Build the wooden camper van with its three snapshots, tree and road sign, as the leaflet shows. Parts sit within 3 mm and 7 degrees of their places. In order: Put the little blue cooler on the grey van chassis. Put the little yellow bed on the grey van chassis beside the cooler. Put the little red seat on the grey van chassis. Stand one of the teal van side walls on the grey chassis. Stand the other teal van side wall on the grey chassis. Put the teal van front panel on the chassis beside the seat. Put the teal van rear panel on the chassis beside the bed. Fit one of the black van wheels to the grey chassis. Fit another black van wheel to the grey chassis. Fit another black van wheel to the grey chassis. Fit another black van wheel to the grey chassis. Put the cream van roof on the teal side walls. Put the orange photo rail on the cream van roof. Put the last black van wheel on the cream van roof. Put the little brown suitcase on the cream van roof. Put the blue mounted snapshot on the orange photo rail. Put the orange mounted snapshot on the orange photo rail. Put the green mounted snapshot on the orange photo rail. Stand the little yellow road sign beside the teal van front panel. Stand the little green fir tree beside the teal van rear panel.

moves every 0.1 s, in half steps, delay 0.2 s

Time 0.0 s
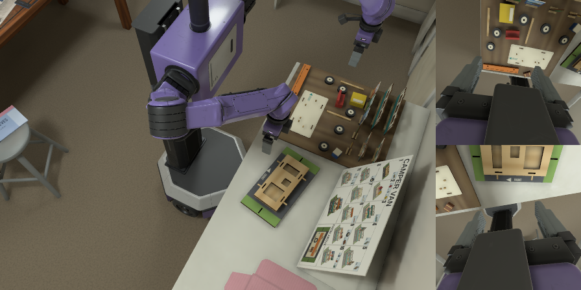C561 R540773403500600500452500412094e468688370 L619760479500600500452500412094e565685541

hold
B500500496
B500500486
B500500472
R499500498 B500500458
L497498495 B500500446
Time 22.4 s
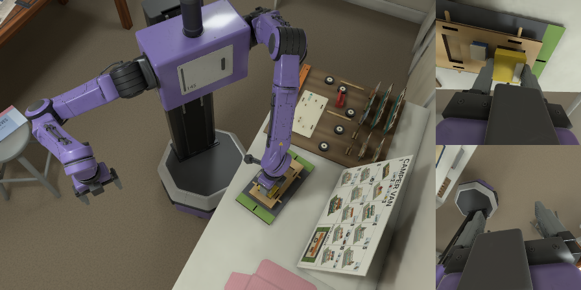C561 R407773359500600500411500455094e358752418 L538813378499600505435503424051e545700436

L500504500500502500500
L500508500
L502510500
L502510500
L500510502
L500508502
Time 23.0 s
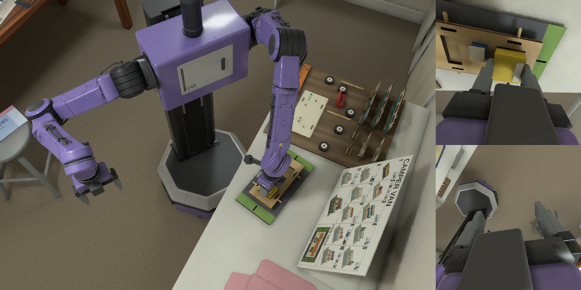C561 R407773359500600500411500455094e358752418 L538814378499600505435503424051e545701436

L500506500
L500502498
L501500496
L501502496
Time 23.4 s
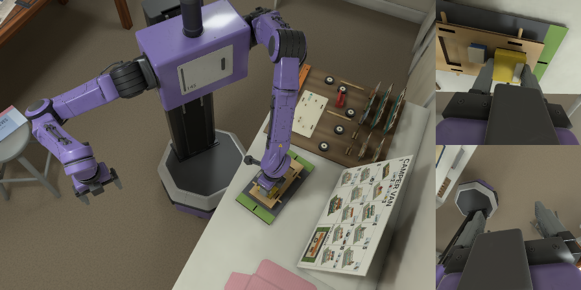C561 R407773359500600500411500455094e358752418 L538815378500600505435503424051e545701435

L500502498498500500500
L500504500496500499500
L500504502494500499500
L500506502494500501500
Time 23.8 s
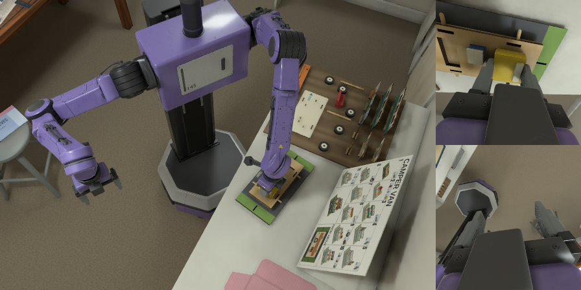C561 R407773359500600500411500455094e358752418 L538815378500600504435503424051e545701435

L500508502494500501500
L500510502
L502510500
L502508500
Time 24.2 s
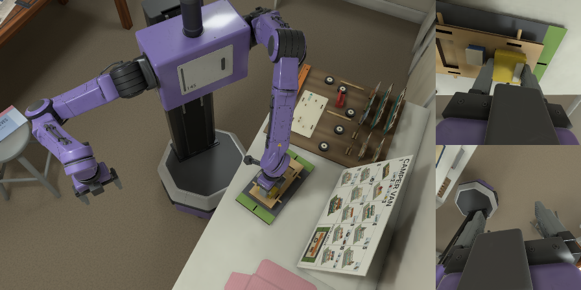C561 R407773359500600500411500455094e358752418 L538817378500600501435500424051e545701435

hold
L500502500
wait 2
L500502500500500500512
hold
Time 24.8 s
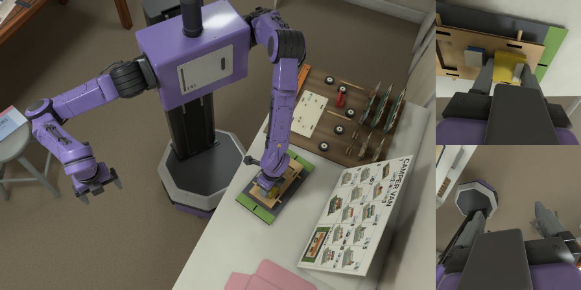C561 R407773359500600500411500455094e358752418 L538817378500600500435500424051e545701435

hold
hold
L500496502
L500488502
L501474502
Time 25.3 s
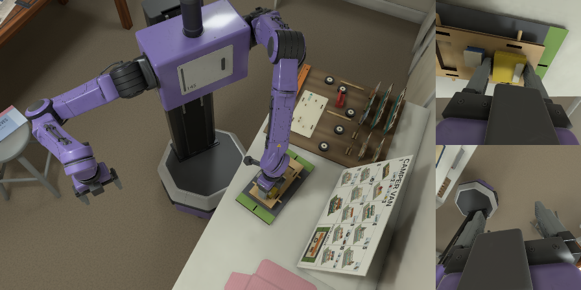C561 R407773359500600500411500455094e358752418 L538818378500600500435500424063e545701435

L505458505500502500500
L513448515500506500465
L527446533500512500500
L546454556500520500500
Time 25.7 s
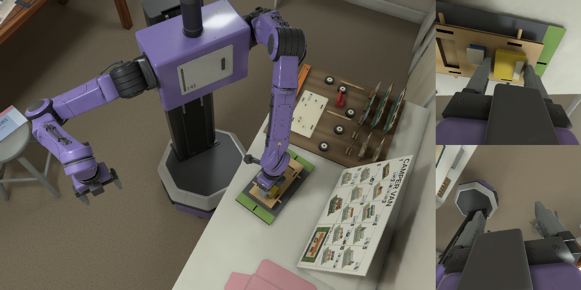C561 R407773359500600500411500455094e358752418 L538813378500600500434500424063e545698437

L565468580500528500500
L579482597502534500500
L587490608502538500500e576460570
L592496613502540500500
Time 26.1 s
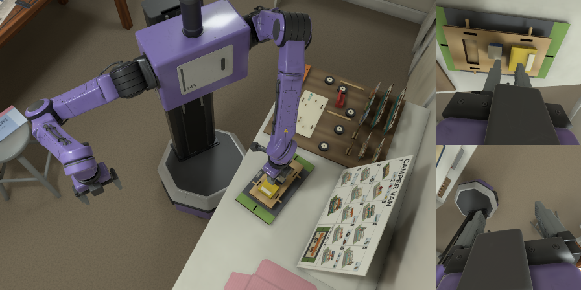C561 R407773359500600500411500455094e358752418 L546807387500600500427500432028e552689446

L593496615500542500500
L595498616500542500500
L595498618500542498500
L595498618502542499500
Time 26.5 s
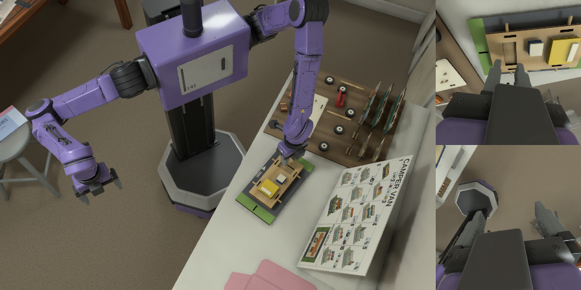C561 R407773359500600500411500455094e358752418 L560806405500600500414500450028e564684459

L593498617502540499500
L593498617502540500500e566496611
L593498617502540499500e562502618
L595498618502542499500e554508624
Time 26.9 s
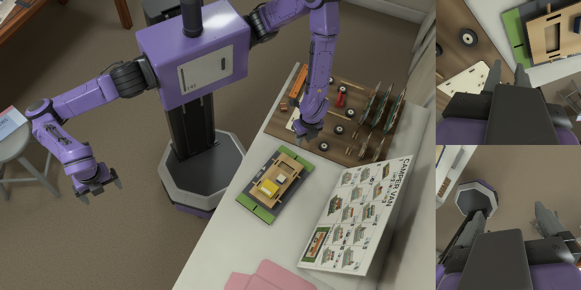C561 R407773359500600500411500455094e358752418 L575805423500600499404500471028e574682474

L595498618502542499500
L595498618502542499500e525510617
L593500617502542500500e495492579
L593500617502542499500e468474531
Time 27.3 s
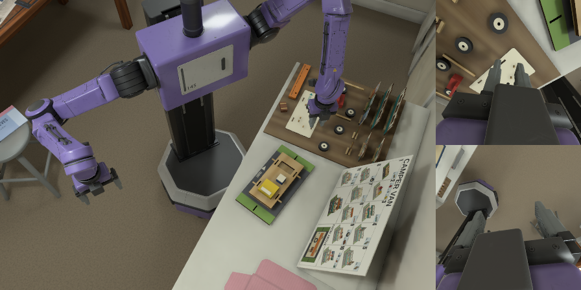C561 R407773359500600500411500455094e358752418 L589804441500600499400500493028e582683495

L595498618500540498500e455464497
L594496613501538496500e464472489
L589500608501536496500e483486496
L578508593501532496500e500500500
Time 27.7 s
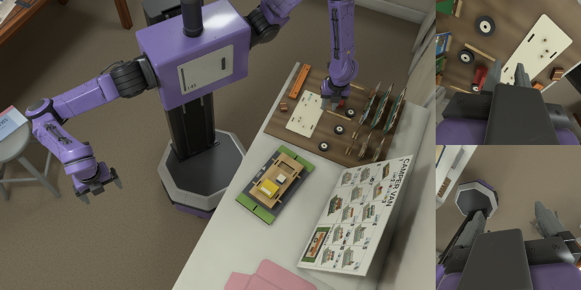C561 R407773359500600500411500455094e358752418 L603805459499600499401499516028e578680499

L560518574502526499500e511508497
L542522549502518499500e517512490
L522522528e514510483
L509516513e510508484
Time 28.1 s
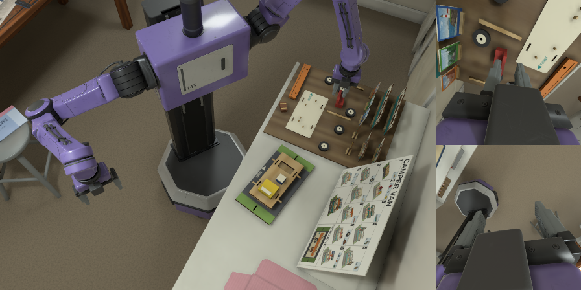C561 R407773359500600500411500455094e358752418 L615806474500600499405500532028e579680499

Le505504487
L502504500
hold
hold
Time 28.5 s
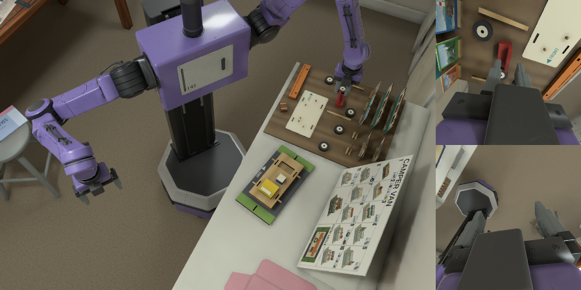C561 R407773359500600500411500455094e358752418 L617809476500600500406500535028e580681497

hold
L500506500
L500514500e507506487
L500526500e515512479
L502536500e522518477
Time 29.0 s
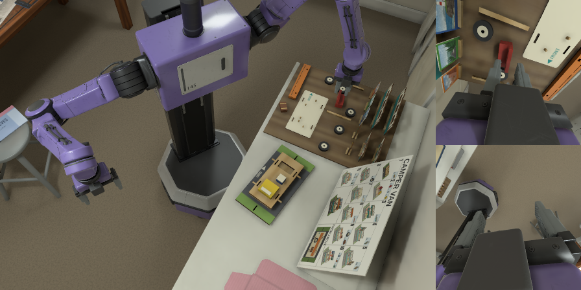C561 R407773359500600500411500455094e358752418 L617809476500600500406500535028e580682497

L502542500e526524479
L500542500e527526484
L500534502e521522489
L500524502e516514492
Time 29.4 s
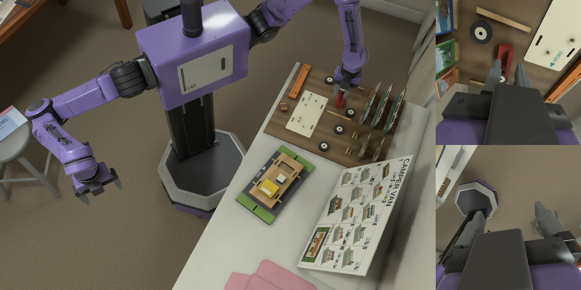C561 R407773359500600500411500455094e358752418 L617814476500600500406500535028e583684494

Le509508496
L500506500
hold
hold
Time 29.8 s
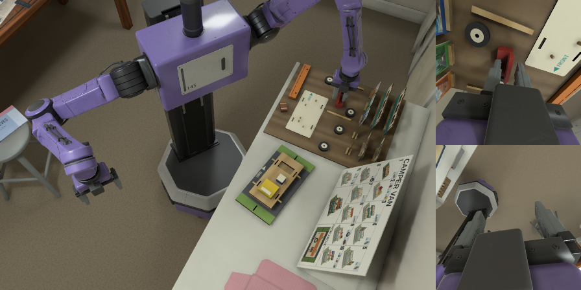C561 R407773359500600500411500455094e358752418 L617818476500600500406500535028e586687492

hold
L500500500500500500472
hold
hold
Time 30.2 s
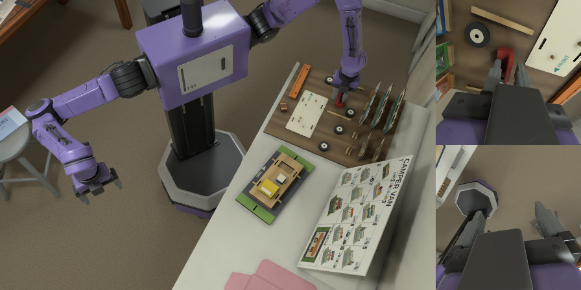C561 R407773359500600500411500455094e358752418 L617819476500600500406500535023e586687492

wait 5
Le504502519
L500496500
L500488500
L497478497
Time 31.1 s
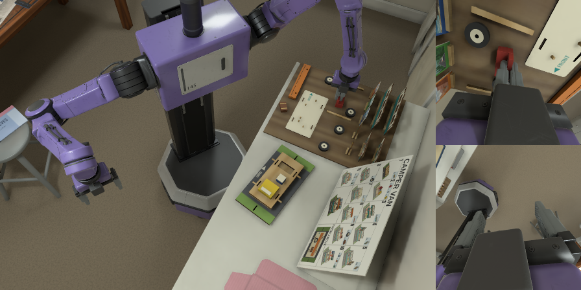C561 R407773359500600500411500455094e358752418 L617819476500600500406500535007e587687494

L491466487500496500500
L478460472500488500500
L460460451500478500500
L443466429500468500500
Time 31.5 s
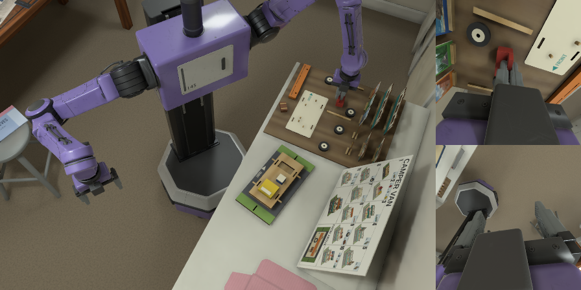C561 R407773359500600500411500455094e358752418 L616815475500600500406500534007e583684495

L426474408502460500500
L415482393502454500500
L408486387502450500500
L407488385502448500500
